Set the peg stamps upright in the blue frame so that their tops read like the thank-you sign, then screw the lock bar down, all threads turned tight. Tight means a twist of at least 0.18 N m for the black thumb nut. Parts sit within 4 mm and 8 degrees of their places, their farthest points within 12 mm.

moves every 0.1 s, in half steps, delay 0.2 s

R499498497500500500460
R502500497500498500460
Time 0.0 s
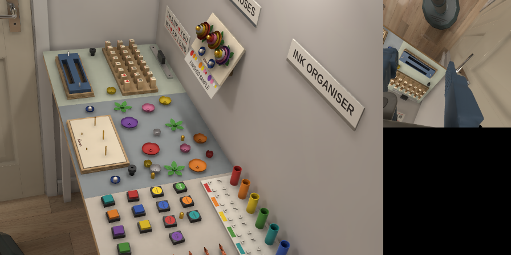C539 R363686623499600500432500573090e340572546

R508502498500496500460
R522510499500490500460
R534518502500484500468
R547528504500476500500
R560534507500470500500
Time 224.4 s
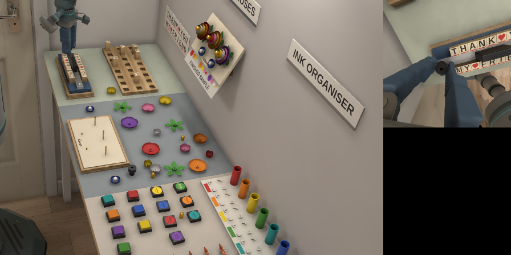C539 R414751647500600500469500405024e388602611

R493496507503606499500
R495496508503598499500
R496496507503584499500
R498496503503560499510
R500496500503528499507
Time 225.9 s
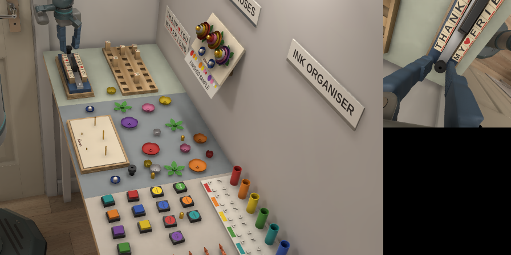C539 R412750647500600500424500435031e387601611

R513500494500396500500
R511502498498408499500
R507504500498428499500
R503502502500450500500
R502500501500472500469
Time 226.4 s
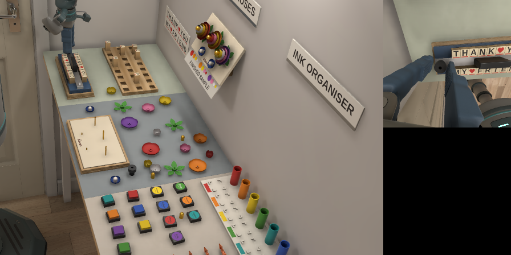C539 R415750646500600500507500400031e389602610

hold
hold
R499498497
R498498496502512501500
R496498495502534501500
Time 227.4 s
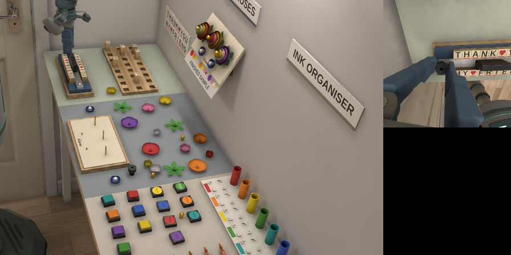C539 R414751647500600499495499400024e389602611

R493498500502570501500
R494498501502550501500
hold
R498498499500508500500
hold
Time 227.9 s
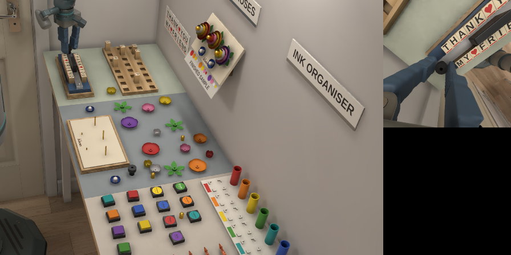C539 R413751647500600500437500422024e388602611

hold
hold
R498498499501514498500
R498498499501528498500
R497498501500534500500
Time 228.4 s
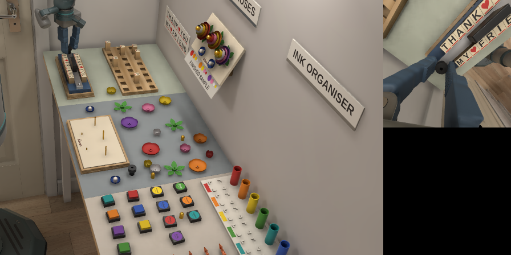C539 R412751647500600500434500425024e388602611

R497498501500532500500
R497498501502524501500
R498498499502516501500
R499498497500508500500
hold
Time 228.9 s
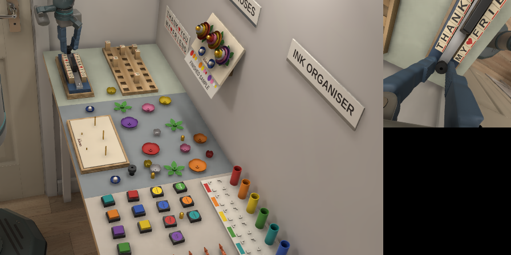C539 R412751648500600500418500443024e387602612

hold
R498498499500526500500
R497498501500550500500
R497498505503562499500
R497498505503562499500
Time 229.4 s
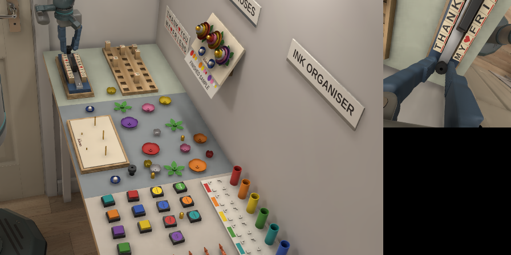C539 R412751648500600499411500455024e387603612

R499498502500548500500
R500496500500530500510
R499496497500514500510
hold
hold
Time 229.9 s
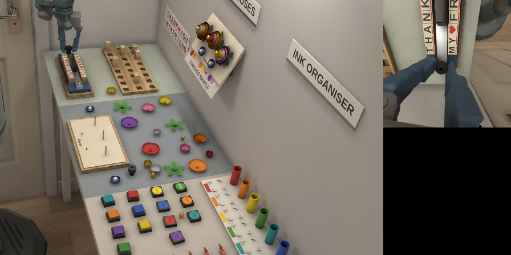C539 R412751650500600500400500494024e387603613

R499498497
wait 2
R498486499
R498470496
R501448491501498498500
R511434483498494496500
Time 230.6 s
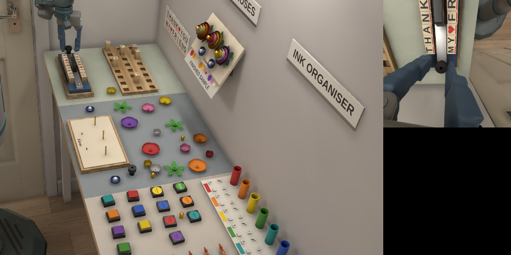C539 R411749650500600500400500495034e387602612

R529436462494486491500
R547448437490478486500
R562460416486470481500
R570466407483466478500
R571468406483464478500
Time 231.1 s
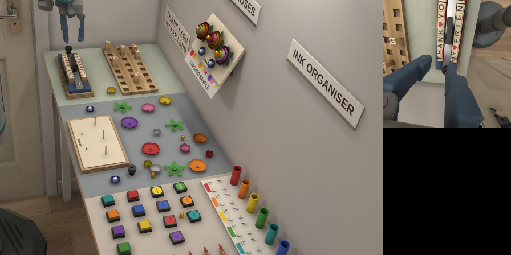C539 R418735640508600496402507483034e383592602

R571468406481464478500
R573468404478464479500
R573468404478464479500
R573466404477466481500
R571466403475466480500
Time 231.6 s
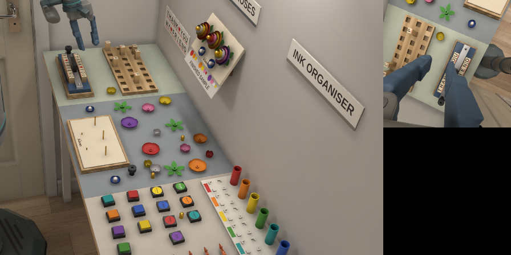C539 R437728615529595485415518450034e384586591

R573466404472468480500
R571468403470468481500
R573468404468470482500
R571466406468470482500
R570466404468472482500
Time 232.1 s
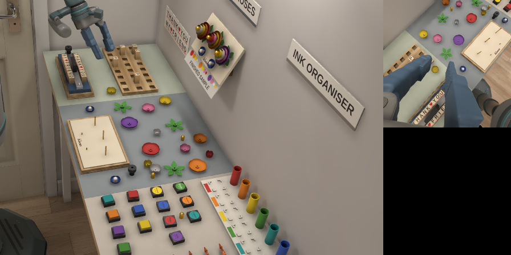C539 R455719590549584476437515424034e387582580

R570466404468472482500
R564470413469474485500
R554474425472478487500
R538480448480486490500
R522488469488492493500
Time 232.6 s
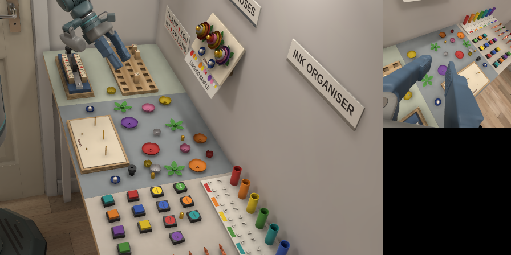C539 R473711567565569470458500409034e392582570

R509494486493496496500
hold
R498496499498500499500
hold
R497498498
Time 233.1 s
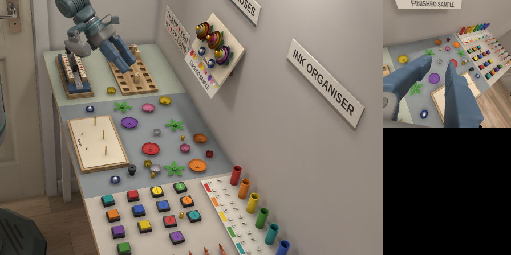C539 R478709561570564468464494407034e394583567

R499504490503502502500
R501510479506504506500
R504522460511506512500
R506534442514508519500
R509544425518512523500
R512548418523514527500
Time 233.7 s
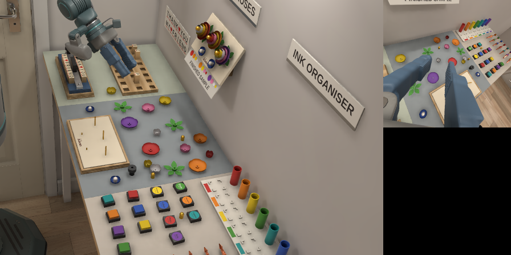C539 R478712557566568469462496408034e396583564

R511550415523516527500
R509548418522514526500
R506540435518512521500
R507526452512510515500
R505518463509508513500
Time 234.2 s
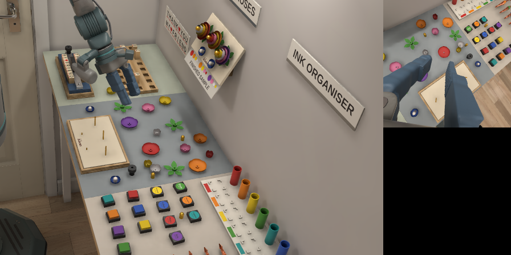C539 R482725536545586478451503413034e405587550

R504518464507506511500
R504520460507506511500
R504524455509508513500
R504526453509510515500
R503526454509510515500
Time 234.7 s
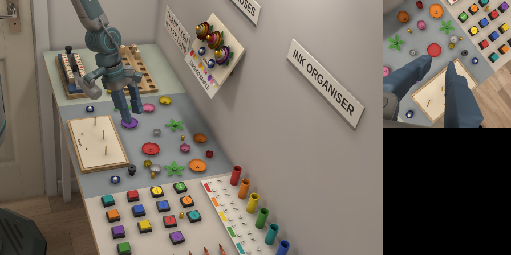C539 R483732525532593483444505417034e411592541

R505530447512512519500
R507540429515514526500
R509550423516516527500
R508556427515516526500
R504552446510512518500
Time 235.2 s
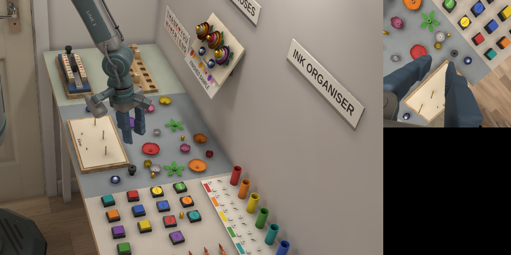C539 R485741511515599492435503424034e420602530

R500546469505506510500
R498532489
R498518499
R497506501
R497502501
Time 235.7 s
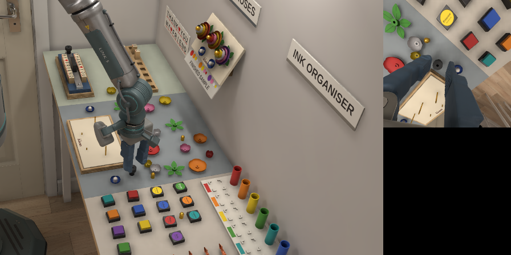C539 R487754499500600500429500430034e429617520

hold
hold
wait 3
R496496502
R495496504
hold
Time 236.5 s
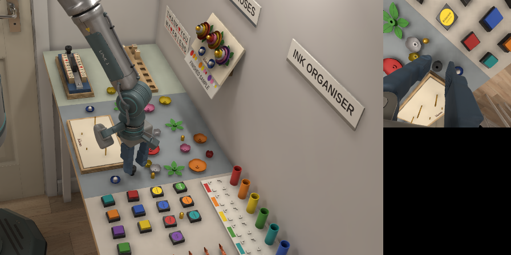C539 R487755499500600500429500430034e429618520

hold
hold
R495500504
R495502508
R494504513
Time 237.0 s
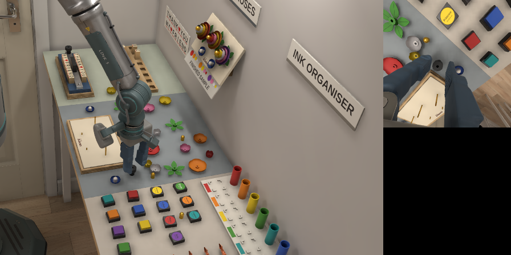C539 R487755499500600500429500430034e429618520

R494504513
R494510510
R496518507
R497522505
R500518504
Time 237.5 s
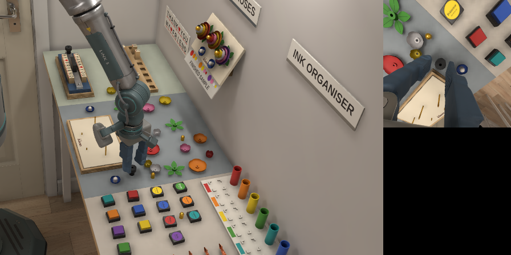C539 R486758502500600500429500430034e430618521

R499512502
hold
hold
R497496501500502500466
hold
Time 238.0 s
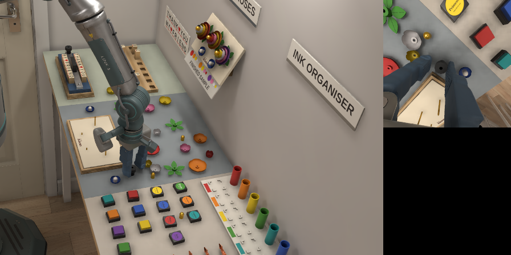C539 R486762503500600500429500430034e432622521

hold
hold
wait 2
R497486501
R497472501
R498446499
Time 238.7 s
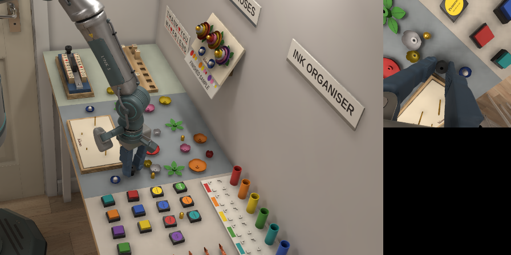C539 R486762503500600500428500430024e432622521

R497430501
R494430506500498500500
R490444515500494500500
R480466535502488501500
R466484557502482501500
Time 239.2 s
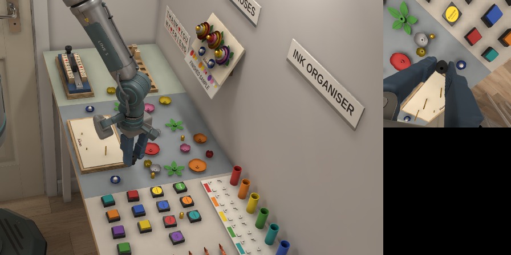C539 R486749503500600500429500430024e427613523

R453496579500474500500
R444496592500468500500
R441496600500466500500
R440496602502466501500
R440498602502466501500
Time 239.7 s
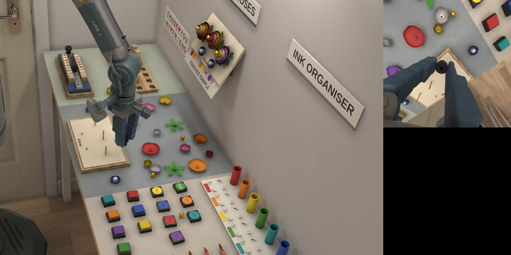C539 R477745519500600500443500418024e422604532

R440498599502466501500
R440496599502466501500
R441496600502466501500
R441498600502468501500
R440498602502468501500
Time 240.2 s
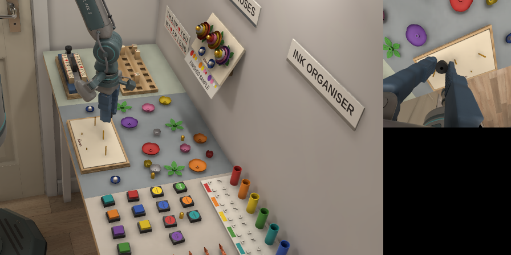C539 R463745545500600500471500404024e417597547

R440496602502466501500
R441496600502466501500
R441498600503466499500
R441498600503466499500
R445498595502468501500
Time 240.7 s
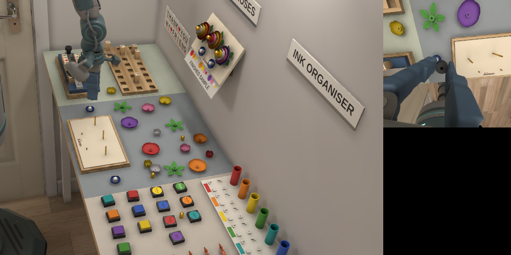C539 R448745571500600499501499400024e411593564

R450498587502472501500
R462504564502480501500
R476510542502488501500
R488510519502494501500
R496508507
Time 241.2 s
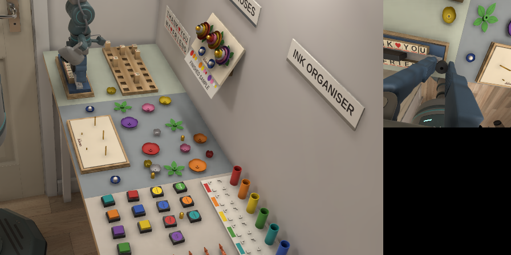C539 R435745594500600499527499404024e404593579

R498504499
hold
hold
R498498499
hold
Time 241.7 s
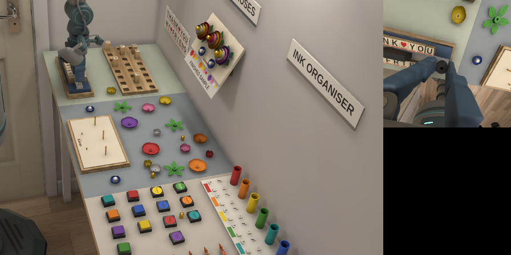C539 R434747597500600500530500404024e405594581

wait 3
R498498499
hold
hold
R498502496
R494504494
R494508494
R495508497
R498510499
R497508501500504500500
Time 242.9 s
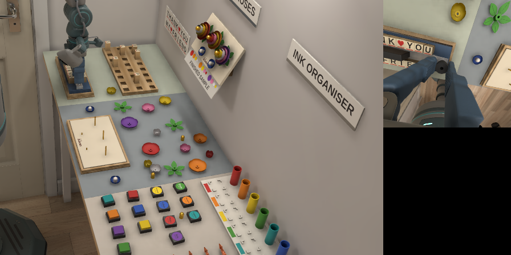C539 R434749596500600500530500404024e406595581

R496504500500530500500
R491500499501562498500
R488500500501590498500
R486500503500606500500
R487500506502614501500
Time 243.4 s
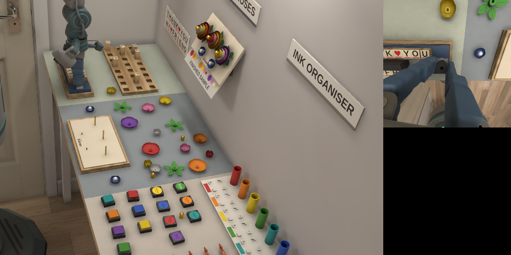C539 R433751596501600500500500400024e407596582

R489500507502614501500
R490500508502614501500
R492500509502616501500
R494500510502616501500
R495500511503614499500
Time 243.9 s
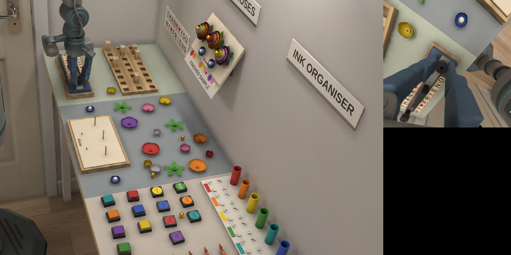C539 R431751598500600499415500447024e406596584

R498500511503614499500
R501500510503616499500
R504500509502616501500
R505500508502616501500
R506500506501614498500
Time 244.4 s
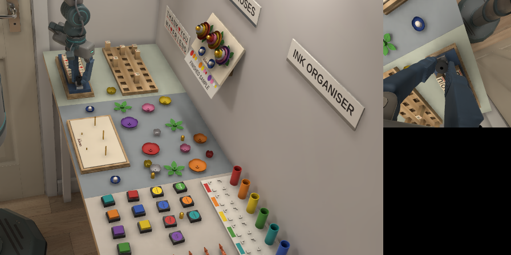C539 R431751601500600500411500546024e405596585

R507500504501614498500
R506500502503616499500
R508500498503616499500
R508500495500616500500
R506500494500616500500
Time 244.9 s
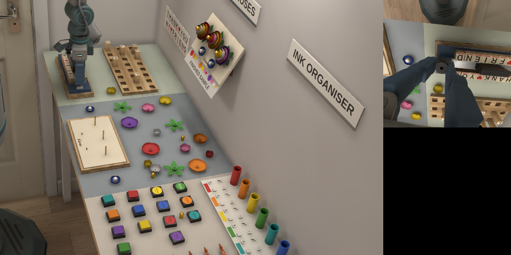C539 R434751602500600500494500600024e406597586

R504500493501614498500
R504500490501614498500
R502500489500616500500
R500500488500616500500
R497500486500614500500
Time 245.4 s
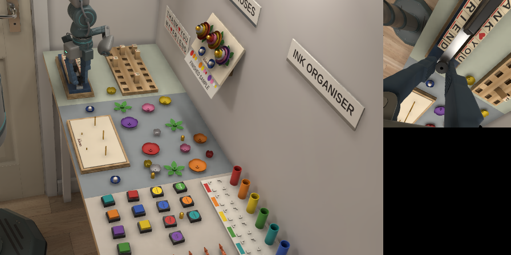C539 R436751600500600500582500557024e407597584

R496500488500614500500
R493500489500616500500
R490500489500612500500
R491500492500598500500
R492500495500580500500
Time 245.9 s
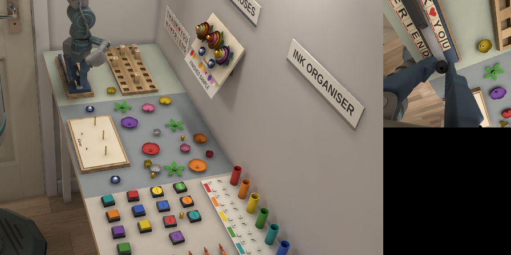C539 R436751597500600501591500458024e408597582

R493498496500546500500
R497498498500518500500
hold
hold
R498498499500500500510
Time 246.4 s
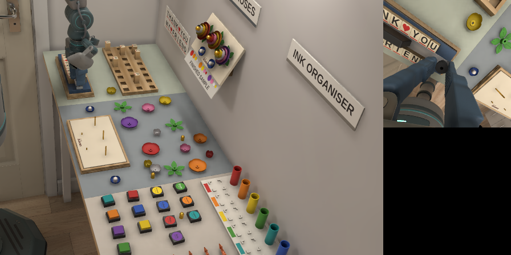C539 R435751596500600500561500421024e408597582

R498498499500500500507
hold
hold
R498498499500494500500
R503494502500468500500
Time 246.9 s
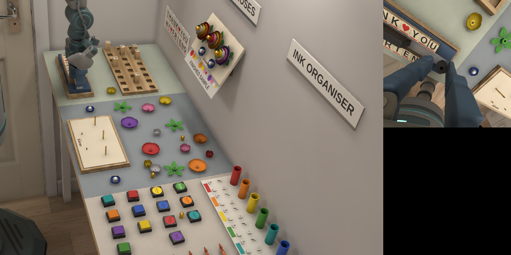C539 R435751596500600500561500421031e408597582

R510490504498438499500
R511492509498410499500
R507496511500390500500
R503498514500382500500
R499498513500380500500
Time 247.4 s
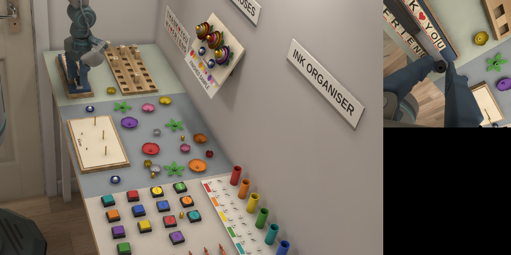C539 R437750597500600500592500460031e408596582

R493498515500382500500
R491498514500382500500
R490498512500380500500
R486498510500380500500
R484498507500382500500
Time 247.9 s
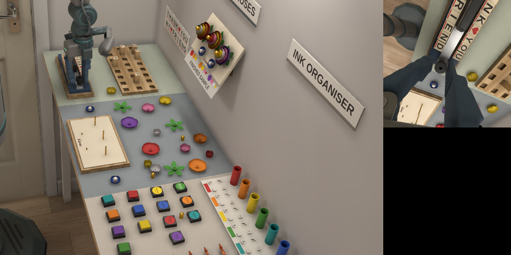C539 R436750601500600500579500562031e407597584

R483498504501382498500
R483498501500380500500
R483496497500380500500
R485496493500382500500
R486498491500382500500
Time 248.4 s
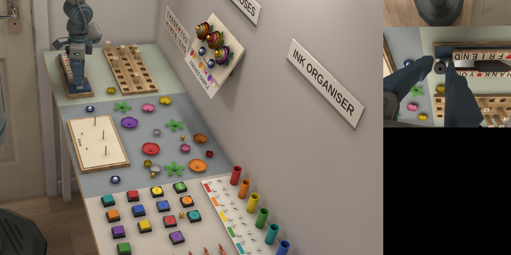C539 R433750603500600500483500599031e405596586

R488498490499382502500
R490498486499380502500
R493498484500380500500
R496498483500382500500
R498498485500382500500
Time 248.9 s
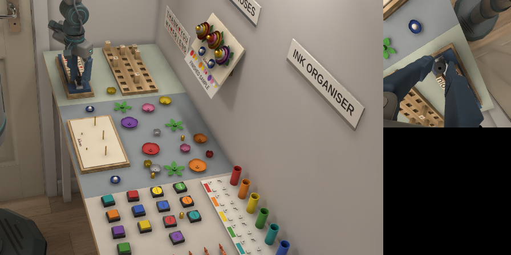C539 R430750600500600500405500532031e404595585

R502498485500380500500
R504498486498380499500
R509498486498380499500
R509498489498380499500
R511498493500384500500
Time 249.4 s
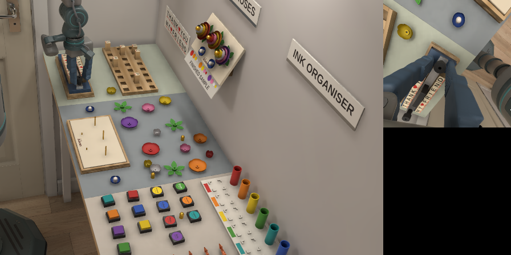C539 R431750596500600500426500432031e405595583

R511498498498394499500
R510500499498408499500
R506500502498432499500
R503500502500458500469
R501498503500480500500
